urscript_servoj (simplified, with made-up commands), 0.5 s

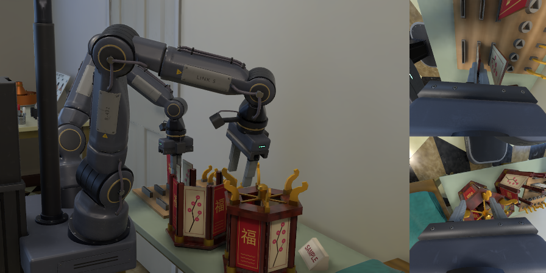R joints -18 -1 -51 93 -3 86 -32, 321 -407 292, 1 29 -96, 1 96 30, 56. L joints 4 29 20 109 -36 54 -52, 425 154 129, 1 0 -100, 100 -1 1, 3. Torso joints 447. Base. Camera -312 -1381 642, 47 85 -22, 88 -48 2
right: servoj([-0.3139, -0.0152, -0.8816, 1.6168, -0.0504, 1.5000, -0.5553])
right: rq_move(125)
left: servoj([0.0637, 0.5006, 0.3432, 1.9061, -0.6316, 0.9490, -0.9062])
left: rq_move(248)
set_torso([0.447])
set_base([0.000, 0.000, 0.0000])

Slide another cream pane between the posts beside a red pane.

left: servoj([-0.0492, 0.4335, 0.4222, 1.7366, -0.5208, 1.2196, -0.9125])
left: rq_move(255)
set_base([0.000, 0.000, -0.0003])
